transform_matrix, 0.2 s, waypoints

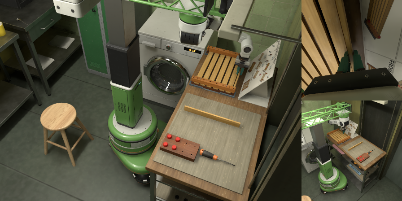R 606 389 911, 0 0 -100, 100 0 0, 15. Base. Camera 673 -1287 2311, -28 62 -73, 91 40 -1
matrix: 0.002 1.000 -0.004 0.606 1.000 -0.002 0.001 0.389 0.001 -0.004 -1.000 0.911; gripper: 0.015
base: 0.000 0.000 0.000

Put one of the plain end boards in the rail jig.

matrix: 0.005 1.000 -0.002 0.606 1.000 -0.005 -0.004 0.389 -0.004 -0.002 -1.000 0.911; gripper: 0.023
